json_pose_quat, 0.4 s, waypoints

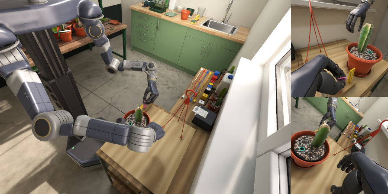R 629 -58 183, 1 0 -100, 5 100 0, 48, tips 15 15 124, 21 78 125, 4 79 125, -12 79 122, -28 81 110. L 474 181 108, -16 -63 -76, -93 35 -9, 1, tips 15 -36 124, 24 -52 126, 6 -52 126, -10 -40 66, -21 -39 60. Base. Camera 717 -338 769, -29 62 -73, 86 51 9
{"right": {"position": [0.629, -0.058, 0.183], "rotation": [0.004, 0.026, 1.000, 0.000], "gripper": 0.048, "thumb": [0.015, 0.015, 0.124], "index": [0.021, 0.078, 0.125], "middle": [0.004, 0.079, 0.125], "ring": [-0.012, 0.079, 0.122], "little": [-0.028, 0.081, 0.110]}, "left": {"position": [0.474, 0.181, 0.108], "rotation": [0.259, 0.522, -0.779, 0.233], "gripper": 0.001, "thumb": [0.015, -0.036, 0.124], "index": [0.024, -0.052, 0.126], "middle": [0.006, -0.052, 0.126], "ring": [-0.010, -0.040, 0.066], "little": [-0.021, -0.039, 0.060]}, "base": [0.000, 0.000, 0.000]}

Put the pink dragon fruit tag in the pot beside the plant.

{"right": {"position": [0.630, -0.057, 0.183], "index": [0.021, 0.079, 0.125]}, "left": {"position": [0.474, 0.181, 0.122], "rotation": [0.253, 0.544, -0.763, 0.240], "gripper": 0.000, "thumb": [0.016, -0.044, 0.122], "index": [0.023, -0.047, 0.124], "middle": [0.006, -0.050, 0.124], "ring": [-0.010, -0.040, 0.064], "little": [-0.021, -0.039, 0.058]}}
